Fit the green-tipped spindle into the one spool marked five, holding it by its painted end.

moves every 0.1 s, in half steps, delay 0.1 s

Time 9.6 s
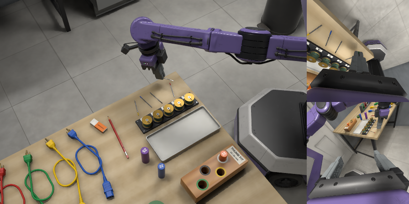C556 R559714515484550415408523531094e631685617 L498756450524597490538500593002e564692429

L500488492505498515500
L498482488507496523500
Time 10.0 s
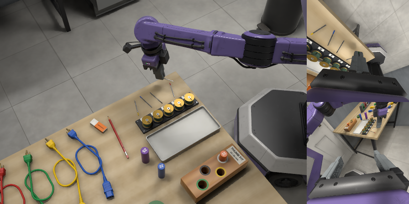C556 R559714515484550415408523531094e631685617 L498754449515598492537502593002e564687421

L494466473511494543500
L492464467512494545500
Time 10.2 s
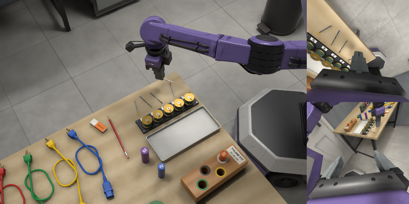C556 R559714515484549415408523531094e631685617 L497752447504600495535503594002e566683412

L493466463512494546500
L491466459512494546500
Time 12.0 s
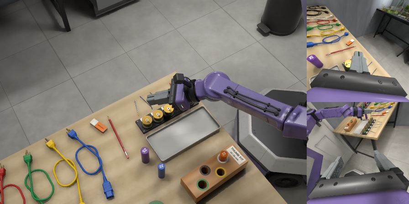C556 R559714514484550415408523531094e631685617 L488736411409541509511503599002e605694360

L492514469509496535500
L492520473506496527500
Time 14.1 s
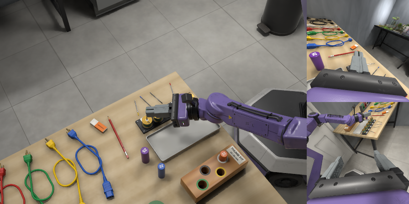C556 R559714515484550415408523531094e631685617 L487743405403521508508500600002e607700359

L500506500
hold
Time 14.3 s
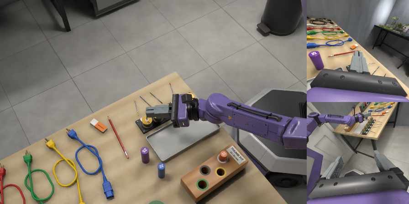C556 R559714515484550415408523531094e631685617 L487743405403521508508500600002e606700359

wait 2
L500504500
L500510500
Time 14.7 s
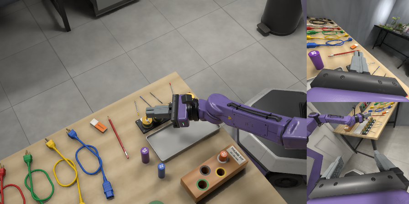C556 R559714515484550415408523531094e631685617 L487744405403521508508500600002e606700359

L500516500
L500520500
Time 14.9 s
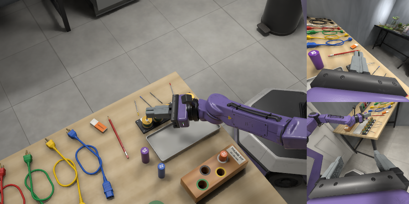C556 R559714515484550415408523531094e631685617 L487744405403521508508500600002e606700360

L500522500
L502522499
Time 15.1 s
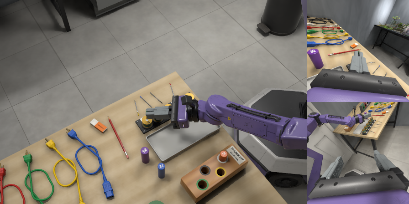C556 R559714514484550415408523531094e631685617 L487746405403521508508500600002e606701360

L502520499
L502518499
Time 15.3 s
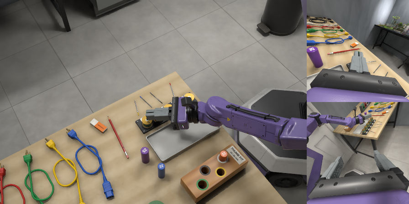C556 R559714514484550415408523531094e631685617 L487747405402521508508500600002e605701360

L502516499
L502514499
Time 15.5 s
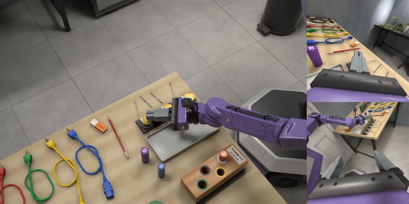C556 R559714515484550415408523531094e631685617 L487748405402520508508500600002e604701360

hold
hold
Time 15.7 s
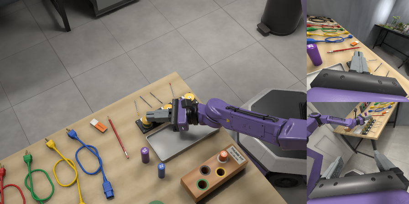C556 R559714515484550415408523531094e631685617 L487750405402520508508500600002e604702360

hold
L502502499500500500514
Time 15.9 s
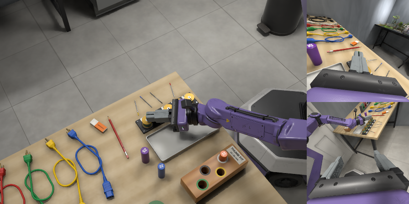C556 R559714515484550415408523531094e631685617 L487750405402521508508500600002e604702360

L502500499500500500519
L506494500
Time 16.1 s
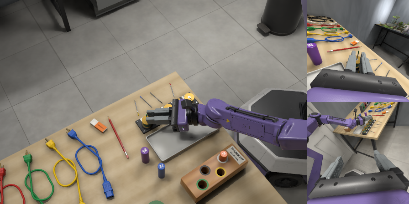C556 R559714515484550415408523531094e631685617 L487750405403521508508500600021e604702360

L515488500500500500514
L529478497
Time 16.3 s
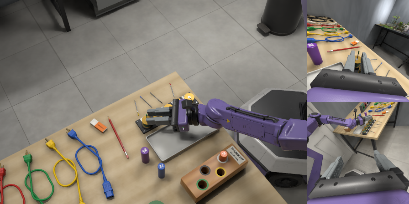C556 R559714514484550415408523531094e631685617 L488750405402521508508500600033e604702360

L542466495500500500520
L555450494
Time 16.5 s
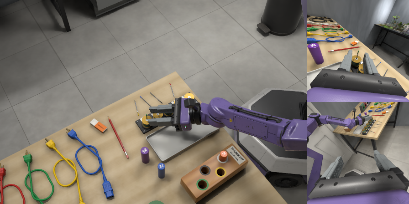C556 R559714515484550415408523531094e631685617 L490748405403521508508500600049e606702359

L561436494500500500511
L556432497
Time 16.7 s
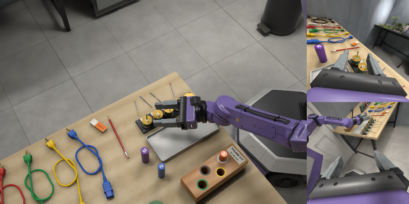C556 R559714514484550415408523531094e631685617 L495744405403521508508500600066e611701357

L547436498500500500504
L533450498
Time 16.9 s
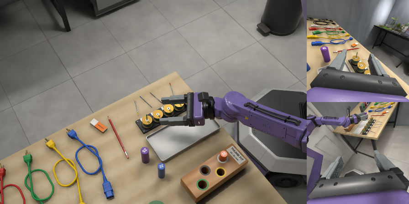C556 R559714514484550415408523531094e631685617 L499738404403521507508500600070e618701355

L520466498
hold
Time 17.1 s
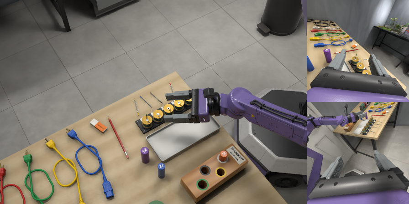C556 R559714515484550415408523531094e631685617 L502734404403521507508500600070e622701354

hold
hold
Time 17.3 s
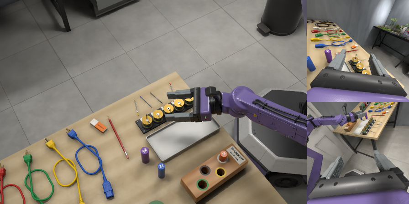C556 R559714514484550415408523531094e631685617 L503733404403521508508500600070e624701354

L500498500
hold
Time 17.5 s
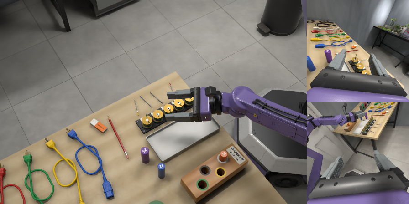C556 R559714515484550415408523531094e631685617 L503733404403521508508500600070e624701354

hold
hold
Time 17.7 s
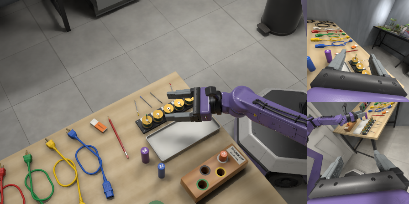C556 R559714514484550415408523531094e631685617 L503733404403521508508500600070e624701354

hold
hold
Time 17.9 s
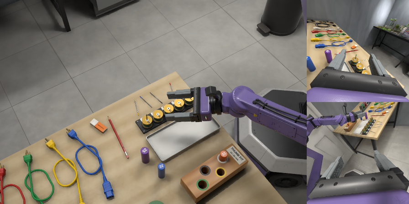C556 R559714514484550415408523531094e631685617 L503733404403521508508500600070e624701354

hold
hold
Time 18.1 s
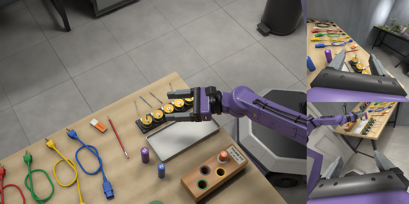C556 R559714514484550415408523531094e631685617 L503733404403521508508500600070e624701354

done
